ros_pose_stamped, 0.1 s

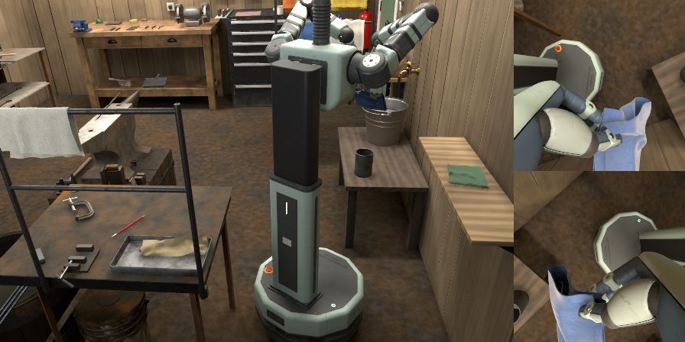R 438 -52 1051, 60 38 -70, -60 -36 -71, 0, tips 11 29 106, 18 42 106, 2 43 106, -11 39 103. L 435 50 1052, 62 -36 -70, 60 -36 72, 0, tips 14 -29 106, 18 -42 106, 5 -42 106, -11 -38 102. Base. Camera -1349 -939 1724, 65 60 -47, 66 -75 -4
right_pose: {position: {x: 0.4379, y: -0.0523, z: 1.0512}, orientation: {x: -0.804, y: 0.451, z: -0.185, w: 0.340}}
right_gripper: {position: 0.0003}
right_thumb: {thumb_x: 0.0113, thumb_y: 0.0295, thumb_z: 0.1056}
right_index: {index_x: 0.0180, index_y: 0.0423, index_z: 0.1056}
right_middle: {middle_x: 0.0022, middle_y: 0.0425, middle_z: 0.1060}
right_ring: {ring_x: -0.0112, ring_y: 0.0394, ring_z: 0.1031}
left_pose: {position: {x: 0.4351, y: 0.0499, z: 1.0525}, orientation: {x: 0.800, y: 0.456, z: 0.197, w: 0.337}}
left_gripper: {position: 0.0001}
left_thumb: {thumb_x: 0.0141, thumb_y: -0.0294, thumb_z: 0.1056}
left_index: {index_x: 0.0184, index_y: -0.0421, index_z: 0.1055}
left_middle: {middle_x: 0.0048, middle_y: -0.0420, middle_z: 0.1056}
left_ring: {ring_x: -0.0108, ring_y: -0.0383, ring_z: 0.1019}
base: {forward: 0.0000, left: 0.0000, turn_left: 0.000}

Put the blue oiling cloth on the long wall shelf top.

right_pose: {position: {x: 0.4371, y: -0.0520, z: 1.0516}, orientation: {x: -0.804, y: 0.451, z: -0.186, w: 0.339}}
right_gripper: {position: 0.0000}
right_thumb: {thumb_x: 0.0164, thumb_y: 0.0634, thumb_z: 0.0891}
right_index: {index_x: 0.0155, index_y: 0.0239, index_z: 0.0967}
right_middle: {middle_x: 0.0043, middle_y: 0.0322, middle_z: 0.1001}
right_ring: {ring_x: -0.0109, ring_y: 0.0381, ring_z: 0.1025}
left_pose: {position: {x: 0.4343, y: 0.0502, z: 1.0529}, orientation: {x: 0.799, y: 0.456, z: 0.197, w: 0.338}}
left_gripper: {position: 0.0000}
left_thumb: {thumb_x: 0.0169, thumb_y: -0.0627, thumb_z: 0.0887}
left_index: {index_x: 0.0150, index_y: -0.0224, index_z: 0.0956}
left_middle: {middle_x: 0.0040, middle_y: -0.0323, middle_z: 0.1001}
left_ring: {ring_x: -0.0107, ring_y: -0.0380, ring_z: 0.1018}
base: {forward: 0.0121, left: -0.0011, turn_left: -0.121}
